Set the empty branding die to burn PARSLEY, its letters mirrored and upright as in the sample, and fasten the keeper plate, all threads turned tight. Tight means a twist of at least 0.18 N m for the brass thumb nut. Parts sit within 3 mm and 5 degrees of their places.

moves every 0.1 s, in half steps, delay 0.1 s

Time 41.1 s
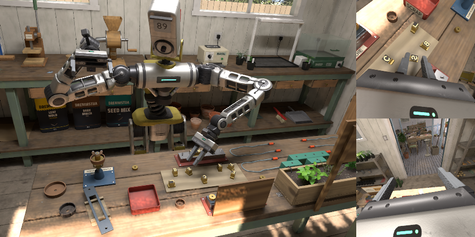C529 R436580463529521407405492469110e378628516 L532682480449574456435500576030e614614543

hold
hold
hold
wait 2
L497516497500498500500
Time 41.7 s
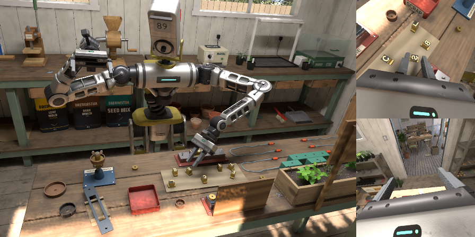C529 R436580463529521407405492469110e378628516 L531684480449574456435500576030e613614543

L493530494
L495536495
L498532500
L500520500
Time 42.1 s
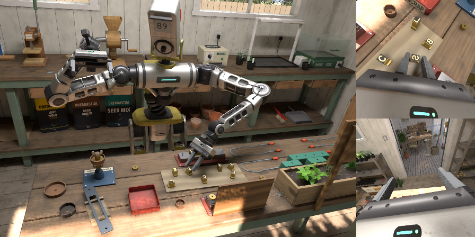C529 R436580463529521407405492469110e378628516 L530690479449574456434500575030e612619541

hold
hold
L500500500500500500482
hold
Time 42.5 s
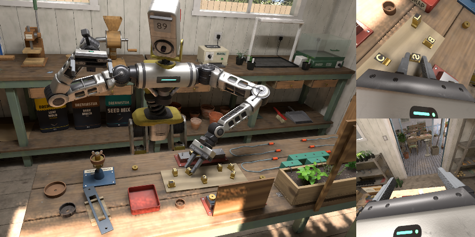C529 R436580463529521407405492469110e378628516 L530691479449574455434500575030e612621541

hold
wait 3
L503470505e503474503
L509442514498504500500e515448516
L524436540500516500500e522430538
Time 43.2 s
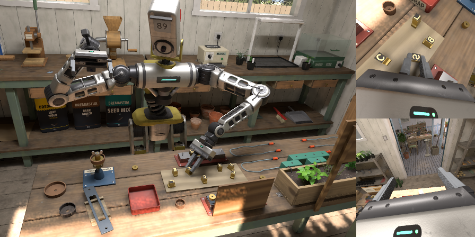C529 R436580463529521407405492469110e378628516 L531689479449573455434500575021e612619542

L538442566500528500500e534428565
L546458578500532500500e541468590
L548482585500534500500e543524608
L547498589501536502500e532542608
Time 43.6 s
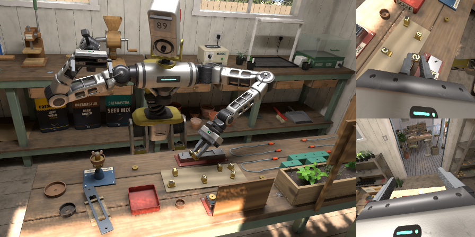C529 R436580463529521407405492469110e379628516 L538677492443574464448501585021e619607555

L545518582501532502500
L538536568500528500500
L525538543500518500500
L510530517
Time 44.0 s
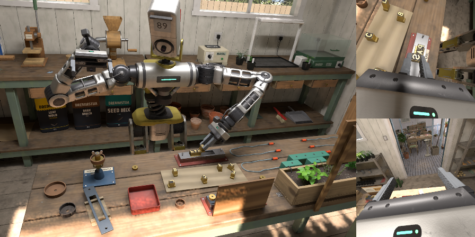C529 R436580463529521407405492469110e379628516 L547680510435573479469500595021e624614575

L503518503
L500508500
hold
L500502500
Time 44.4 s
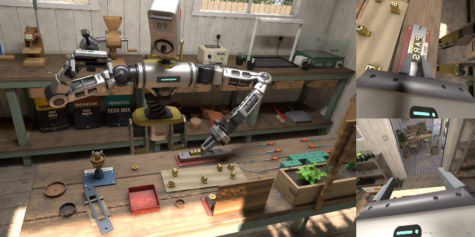C529 R436580463529521407405492469110e379628516 L549685512435573481472500596021e624615575

hold
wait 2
L500500500
L498504500
L498510500
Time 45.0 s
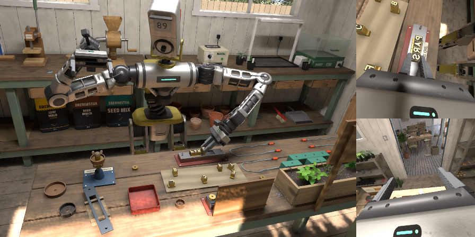C529 R436580463529521407405492469110e379628516 L549685512435573481472500596021e624615575

L498512500
L498510500
L496506499
L494504499500502500510
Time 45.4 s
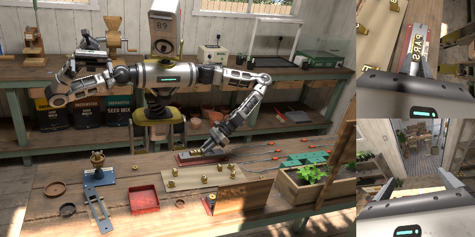C529 R436580463529521407405492469110e379628516 L548687512435573481472500596021e624616574

L496502499500502500509
L500500500500500500500
hold
hold
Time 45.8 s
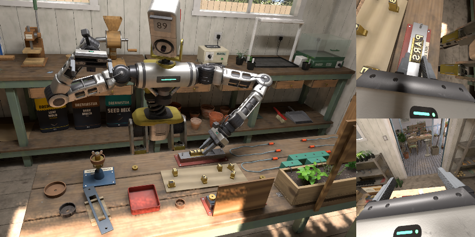C529 R436580463529521407405492469110e379628516 L547688511435573481473500596030e623616573

hold
L494474492501506496500
L486450482502516492500
L468450460502536482500
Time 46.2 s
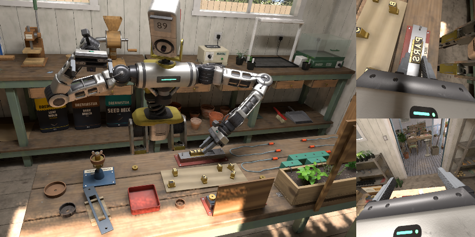C529 R436580463529521407405492469110e379628516 L547684510435575484476500597030e623616572

L451462437502556472500e453462349
L444474423499566467500e428460333
L444484421495566468500e408466349
L442492421491566469500
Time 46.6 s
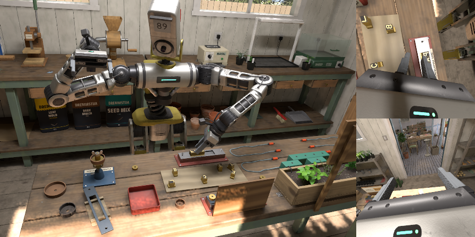C529 R436580463529521407405492469110e378628516 L537676496451587509518500598030e614609545

L443496419486566470500
L444502415482568471500
L444506413477568474500
L445512411474566478500
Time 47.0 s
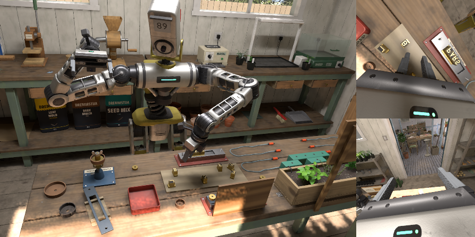C529 R436580463529521407405492469110e378628516 L524676478480596517565500576030e589605519

L444518413472564479500
L452528423475556484500
L463536438478544491500
L478534462487526495500
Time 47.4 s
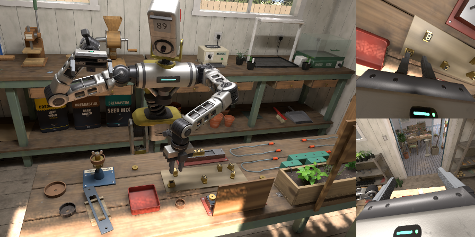C529 R436580463529521407405492469110e378628516 L513680460499600505591499540030e565607508

L491526484494510499500
L499518496
hold
L502504500
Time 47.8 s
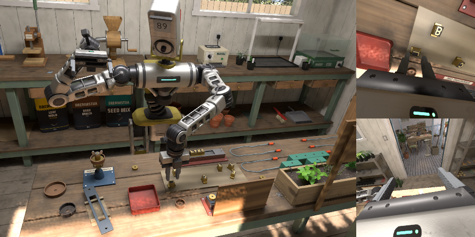C529 R436580463529521407405492469110e378628516 L511685457500600501594500533030e559611507

hold
hold
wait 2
L500516500
L500530502
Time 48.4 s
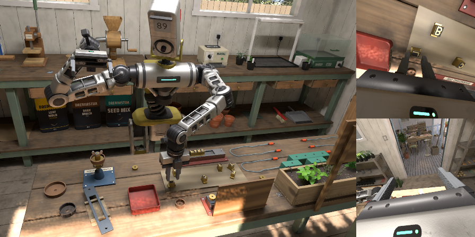C529 R436580463529521407405492469110e378628516 L511686457500600500594500533030e559612507

L500536502
L498530500
L500518500
L500506500
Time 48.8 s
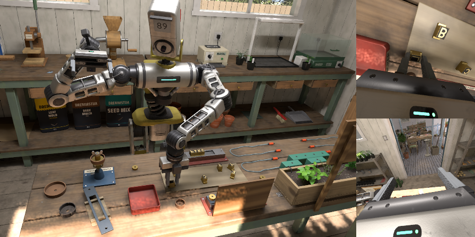C529 R436580463529521407405492469110e378628516 L511692457500600500594500533030e558616507

hold
L500500500498500500482
hold
L502500499500500500500
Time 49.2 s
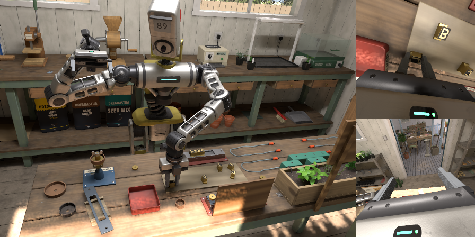C529 R436580463529521407405492469110e378628516 L511693457500600500594500533021e558616507

hold
L500500500
hold
hold
L501470502500498500500
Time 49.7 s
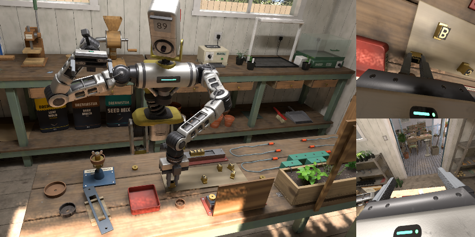C529 R436580463529521407405492469110e378628516 L512693457500600500594500533021e558616507

L506440510500494500500e520454503
L524418530500476500500e547434509
L545414555500456500500e577424522
L562428578502440500500e594426536
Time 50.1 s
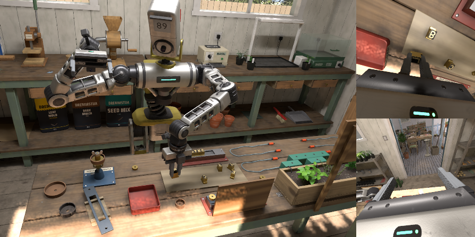C529 R436581463529521407405492469110e378628516 L515680462500600499589500545021e564607508

L571450592502428500500
L574472599502424500500
L575486600502422500500
L578496598502422500500
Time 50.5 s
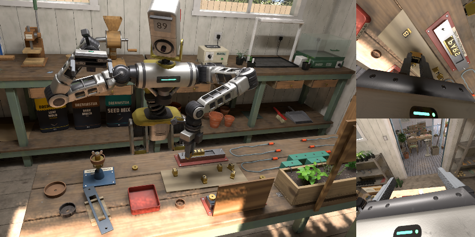C529 R436580463529521407405492468110e379628516 L530670482500600499554501584021e585593518

L578506598502424500500e578476571
L575522600502424500500
L572536595500426498500
L557552575500440498500
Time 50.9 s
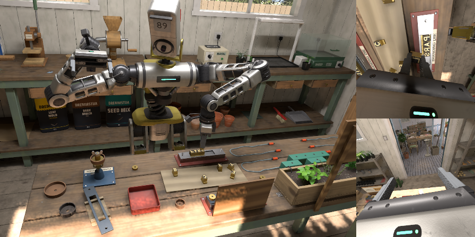C529 R436580463529521407405492468110e379628515 L547673504500600500499500600021e602588534

L539562552502460500500e541550534
L520554527502478500500e525552514
L508536508e512538503
L500518500e506526499
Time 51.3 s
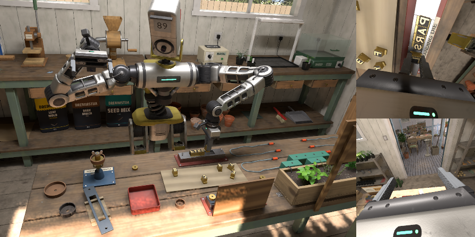C529 R436580463529521407405492469110e379628516 L554685513500600500472500596021e611597543

L498508500e506520501
L500502500
hold
L500500500
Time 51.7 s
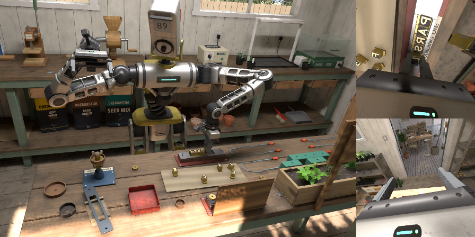C529 R436580463529521407405492469110e378628516 L554687513500600500472500596021e612601543

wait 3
L498500500
L496504499
L494506499
L496508499
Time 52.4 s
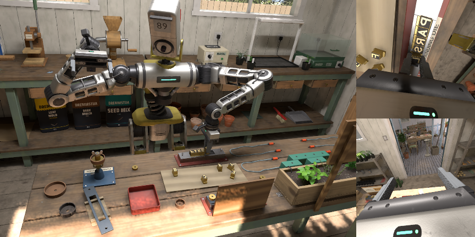C529 R436580463529521407405492469110e378628516 L553687513500600500473500596021e612601542

L500508500
L502508500
L500506500
L496504499
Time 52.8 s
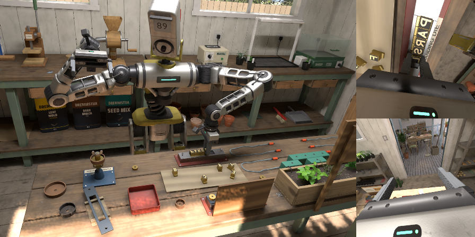C529 R436580463529521407405492469110e378628516 L553689513500600500473500596021e612602541

L494504499500500500510
L496502499500500500509
hold
hold
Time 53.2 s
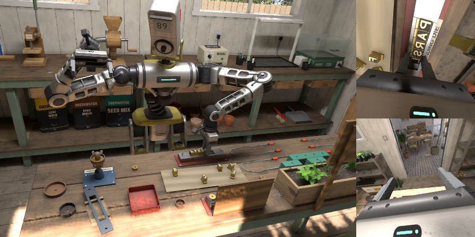C529 R436580463529521407405492469110e378628516 L552690513500600500472500596030e611603540

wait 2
L503474495499490504500
L507450489496478507500
L511452480493458511500
L513464470492438517500
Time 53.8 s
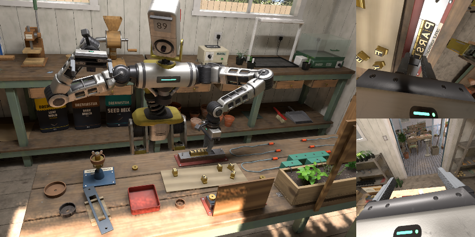C529 R436580463529521407405492469110e378628516 L554682510495600497456501590030e614601546

L517474463488430518500e523498544
L519482461486430515500e518500537
L519486461485430513500e516506530
L522490460481428512500e513508525
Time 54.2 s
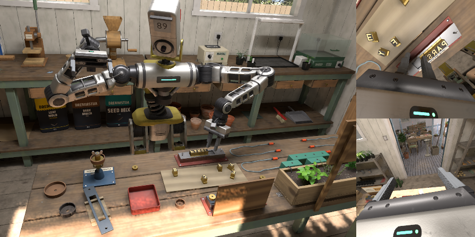C529 R436580463529521407405492469110e378628516 L557678503488598484420500560030e617601553

L524492460479428510500e509508516
L525494463480430508500e504508507
L527496461479430503500
L529498462478428499500
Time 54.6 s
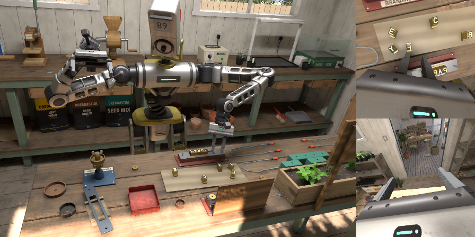C529 R436581463529521407405492469110e379628516 L563676495496593464400500510030e619603557

L529498464478428497500
L530500466479428495500e478510452
L532502466479428491500e471504440
L532504468480428489500
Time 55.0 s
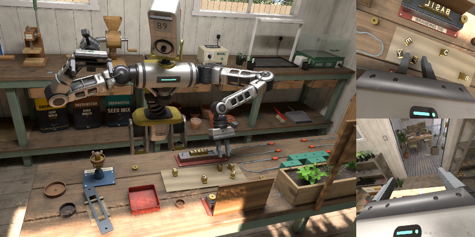C529 R436580463529521407405492469110e378628516 L570676487522586454410500456030e616605549

L532508470482428488500
L531512474485430484500
L527520480489438485500
L520526484491450488500e459526454
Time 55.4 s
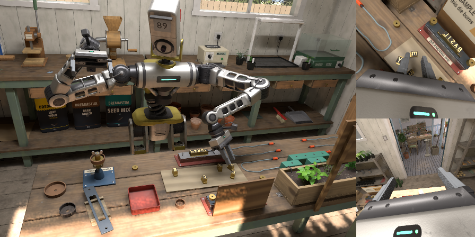C529 R436580463529521407405492469110e379628516 L577678481554577465445500417030e607609534

L512526491494470492500e470516470
L505522497499488496500
L502514500
hold
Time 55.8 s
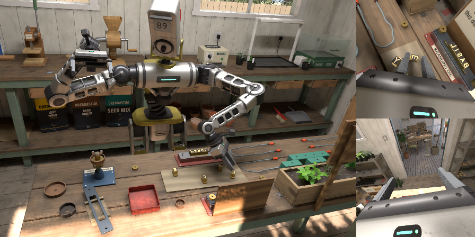C529 R436580463529521407405492469110e379628516 L579683479564573474462500407030e601614527

L500502500
hold
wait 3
L505516497500502500500
L510530494
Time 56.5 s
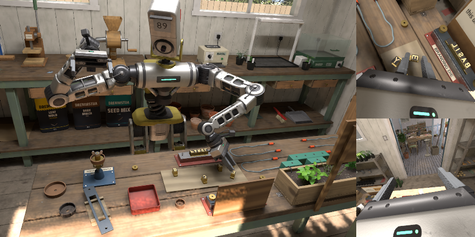C529 R436580463529521407405492469110e379628516 L579684479563573474462500408030e601614527

L507536496
L502532499
L500520500
L500506500
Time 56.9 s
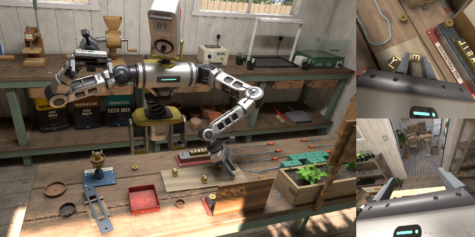C529 R436580463529521407405492469110e379628516 L581691478563573474461500408030e600618527

hold
L500500500500502500482
hold
hold
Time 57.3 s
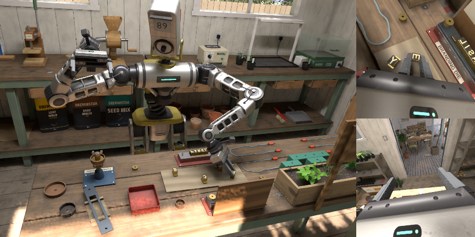C529 R436580463529521407405492469110e379628516 L581692478563573473460500408021e600618527

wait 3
L506470508500508500500
L515444516500522500500
L526442529500546500500
L531454542500566500500e581452611
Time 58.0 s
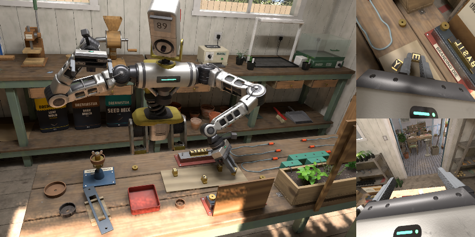C529 R436580463529521407405492469110e379628516 L582685480561573468453500412021e605614531

L526468549500576500500e581462640
L515478549500578500500e567490661
L504486546501578502500e552524682
L496490544502578500500e528538681
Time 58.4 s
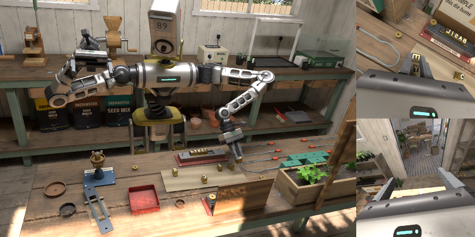C529 R436580463529521407405492468110e379628516 L587678490535573441414500449021e621607561

L491492539498572500500e504534651
L486496534498564500500
L483496529500558500500
L478498526500556500500
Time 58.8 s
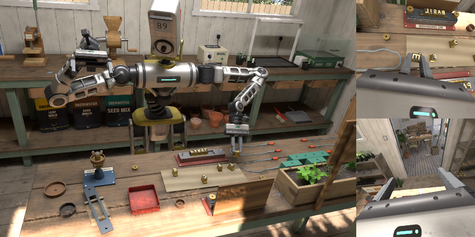C529 R436580463529521407405492469110e378628516 L585676499499573432400500501021e623614594

L474498525498554500500
L471502526499554498500
L463502526500558498500
L457502527500562500500
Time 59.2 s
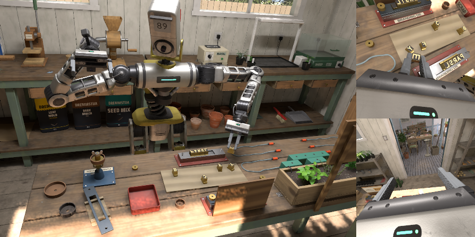C529 R436580463529521407405492469110e378628516 L580676504472573437409500541021e621616603

L446508531500568500500
L433512532500576500500
L430518529500574500500
L434524526500564500500
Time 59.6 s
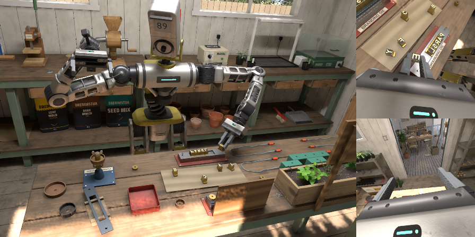C529 R436580463529521407405492469110e378628516 L568678511445573460441500580021e622615597

L453528518500544500500
L475526509500522502500
L493520504500508502500
L500510502498502500500
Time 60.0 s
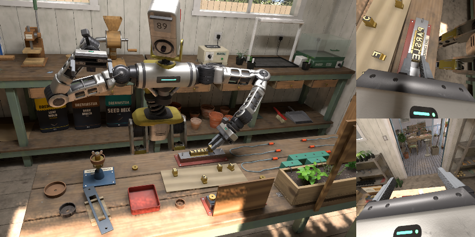C529 R436580463529521407405492469110e378628516 L557683514434573481471500596021e624614583

hold
L500500498
L500500498
hold
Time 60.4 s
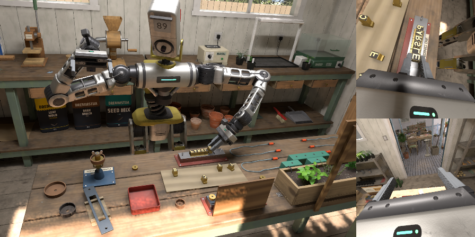C529 R436580463529521407405492469110e378628516 L557685514434573481472500596021e624614583

hold
L500500500
L500504500
L500510500
L500512500
L498510500
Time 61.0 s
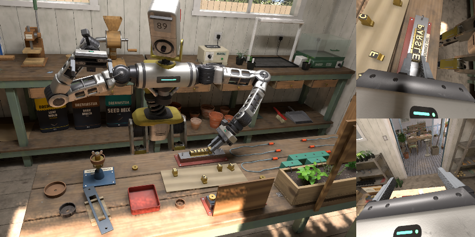C529 R436580463529521407405492469110e378628516 L557686514434573481472501596021e624615582

L496508499
L496506499500500500510
L498502500500500500509
hold
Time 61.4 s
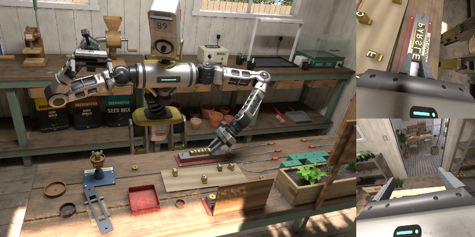C529 R436580463529521407405492469110e378628516 L557688514434573481472500596023e624615581

L500500500
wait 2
L503474497500498500500
L513446489500494500500
L539438464500482498500
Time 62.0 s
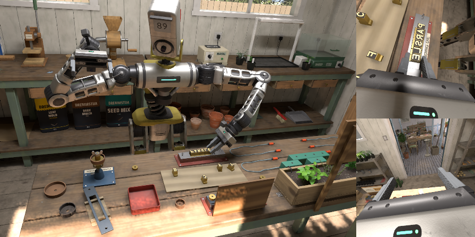C529 R436580463529521407405492469110e378628516 L557686514434573480472500596030e624615582

L567448442502468499500
L587472426502460499500
L592500423500458498500
L572526439500468498500
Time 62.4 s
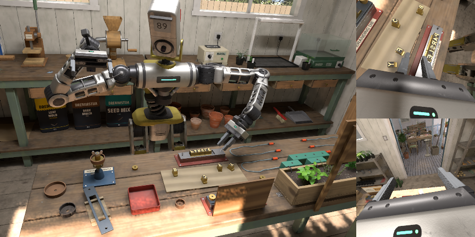C529 R436580463529521407405492469110e378628516 L570675502441574468452500588030e624613586

L546542459500478498500
L523538481500488498500
L508524494
L500512500
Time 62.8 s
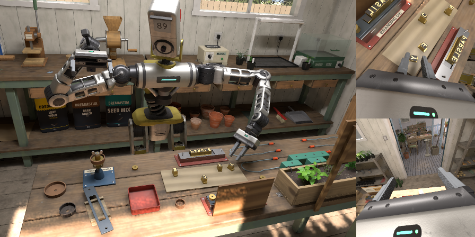C529 R436580463529521407405492469110e378628516 L582682493448575458437500577030e624614581

L500506500
hold
hold
hold
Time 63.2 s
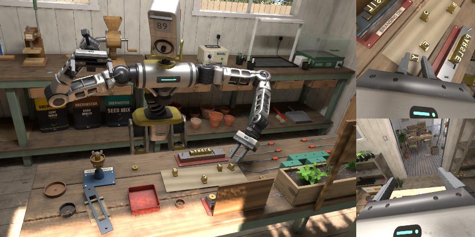C529 R436580463529521407405492469110e378628516 L582684493448575458437500577030e624614581

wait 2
L495516497
L491532494
L495536495
L498532500
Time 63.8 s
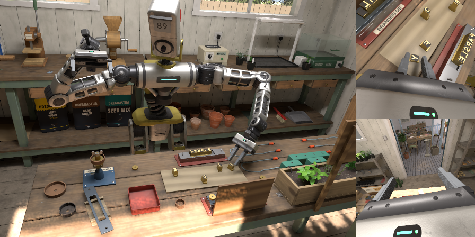C529 R436580463529521407405492469110e378628516 L581688492448575458437500578030e624615579

L500518500
L500506500
hold
L500500500500500500482
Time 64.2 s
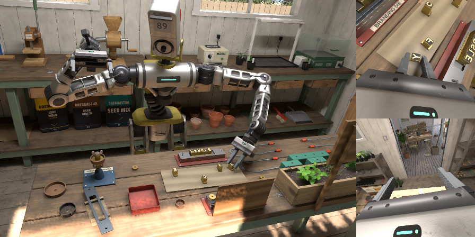C529 R436580463529521407405492469110e378628516 L581692492448575458437500578030e624616577

hold
hold
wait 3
L497472503e502486509
L491446510500504500500
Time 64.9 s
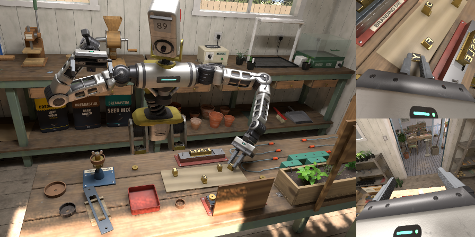C529 R436580463529521407405492469110e378628516 L581692492448575458437500577021e624616577

L474432533500516500500
L453434561500530500500
L435458584500542500500
L429492592500546502500
